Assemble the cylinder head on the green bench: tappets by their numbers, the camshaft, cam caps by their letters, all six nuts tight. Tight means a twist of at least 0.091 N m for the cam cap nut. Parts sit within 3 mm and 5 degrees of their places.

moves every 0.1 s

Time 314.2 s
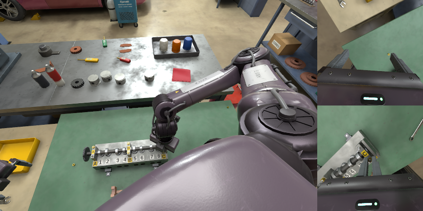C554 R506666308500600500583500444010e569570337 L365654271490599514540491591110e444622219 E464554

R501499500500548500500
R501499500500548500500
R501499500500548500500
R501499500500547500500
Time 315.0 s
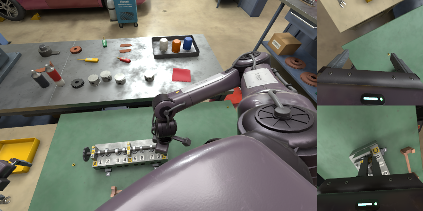C554 R506665308500600500477500403010e570572335 L365654271490599514540491591110e445622219 E464554

R501499499500527500500
R501499499500526500500
R501499499500516500500
R500499500500506500500
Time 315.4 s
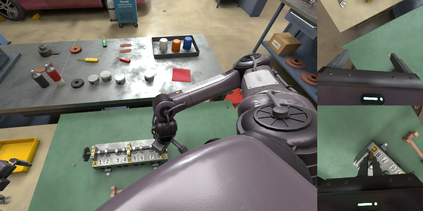C554 R506665308500600500441500419011e570573335 L365654271490599514540491591110e444622219 E464554

R500499500
hold
R500499500501500500511
hold
hold
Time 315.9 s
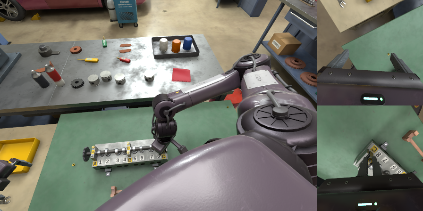C554 R506665308500600500440500420015e570573335 L365654272490599514540491591110e444622219 E464554

hold
R501498499
R501492498
R500486498
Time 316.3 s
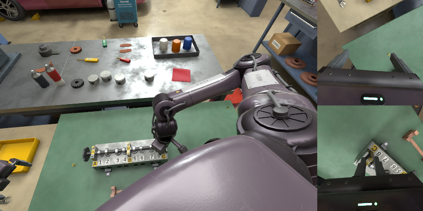C554 R506665308500600500440500420022e570573335 L365654271490599514540491591110e444622219 E464554

R500483499e499491504
R501484499e498488505
R500490499e499492504
R500497499
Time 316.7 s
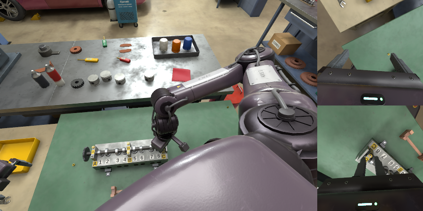C554 R506658308500600500440500420022e570569336 L365654271490599514540491591110e444622219 E464554

hold
hold
B500499500
B499492500
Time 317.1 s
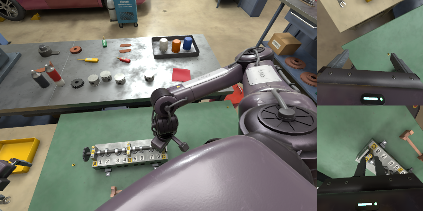C554 R506658308500600500440501420022e570569337 L365654272490599514540491591110e444622219 E464554

B498478500
B497465500
B497456500
L505497502500500501500 B497453499
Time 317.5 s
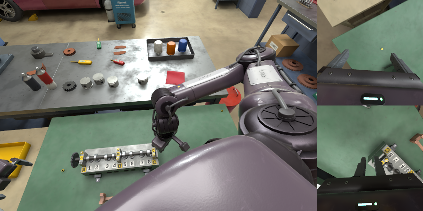C554 R507658309501600501440501420022e572569337 L366654272490599514540491591110e446622220 E464554

B497456500
R497499498500500500500 B497466500
B498481500
hold
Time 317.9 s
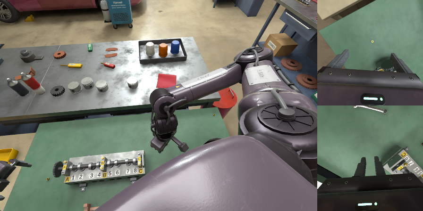C554 R504658307500600500440500420022e567569335 L364653270489598514540492591110e442622217 E464554

R496498496
hold
hold
hold
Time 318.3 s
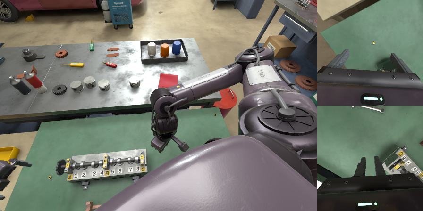C554 R506658309500600500440501420022e571569337 L365654272490598514540491591110e445622219 E464554

hold
hold
hold
hold
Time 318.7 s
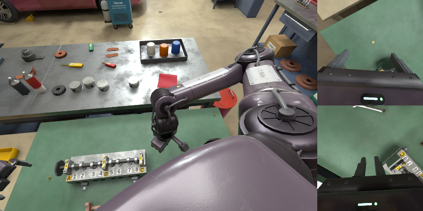C554 R506658308500600500440500420022e570569336 L365654271490598514540491591110e444622219 E464554

R500499499500480500500e494492503
R501499499500460500500
R500499499500453500500
R501500499500453500500
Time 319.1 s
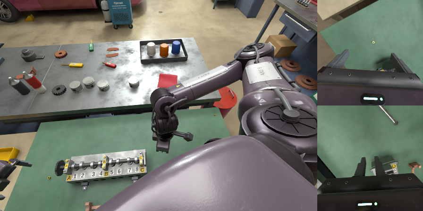C554 R506658308500600500494500400022e569566337 L365654271490598514540491591110e444622219 E464554

R500500499500453500500e496496502
R501500500500456500500
R506500504500470500500
R513501508500484500500
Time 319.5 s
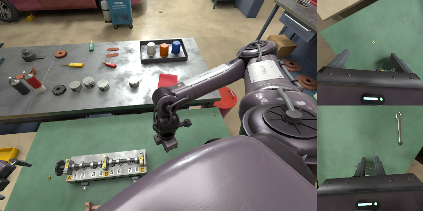C554 R508658310500600500547500412022e570565337 L365654271490599514540491591110e445622219 E464554

R521503515500486500500
R528505520500484500500
R531505523500483500500
R531505523500482500500
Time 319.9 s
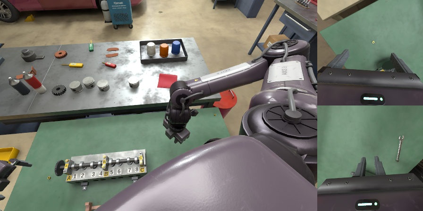C554 R519660319500600500567500426022e583560331 L365654271490598514540491591110e444622219 E464554

R531505523500481500500
R530506523500481500500
R530506523501482500500
R530506523501482500500
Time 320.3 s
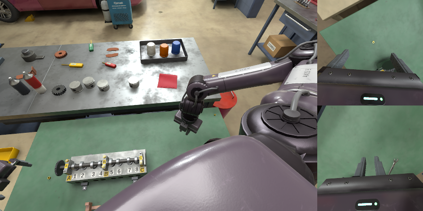C554 R533663330500600500585500447022e595556323 L365654271490598514540491591110e444622219 E464554

R530506523500481500500
R530507523500481500500
R530507523500482500500
R530508523500482500500
